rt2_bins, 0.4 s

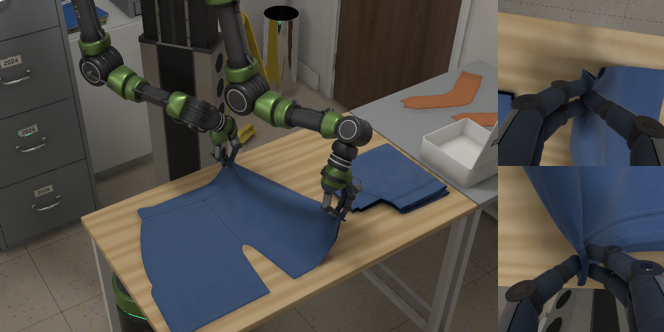R 80 229 871, -10 10 -99, 78 -61 -15, 1, tips 0 -6 146, 12 12 147, -12 12 147. L 269 618 929, -1 14 -99, 82 -57 -9, 0, tips 0 11 144, 12 -2 146, -12 -2 146. Base. Camera 1635 847 2158, -74 -26 -62, -33 94 -1

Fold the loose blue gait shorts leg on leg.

0 140 119 143 133 132 128 255 128 128 128 128 128 128 128 128 128 149 112 156 135 129 130 254 128 128 128 128 128 128 128 128 128 128 128 128
